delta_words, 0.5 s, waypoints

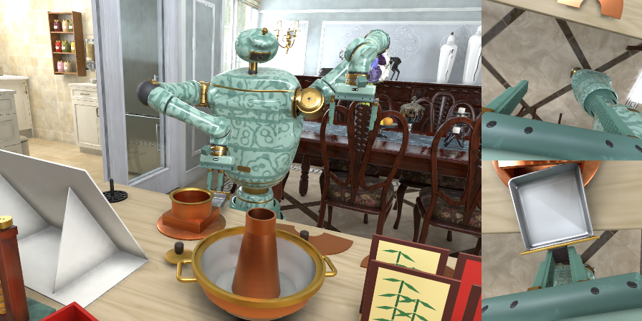R -71 421 1067, -5 96 -28, -98 0 20, 23. L 352 164 1028, 0 100 0, -92 0 40, 110. Base. Camera 1234, 1 28 96, 100 -5 0

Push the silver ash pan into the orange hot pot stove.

R right 7 near 40 cw 11 close 23 L right 0 B500500500
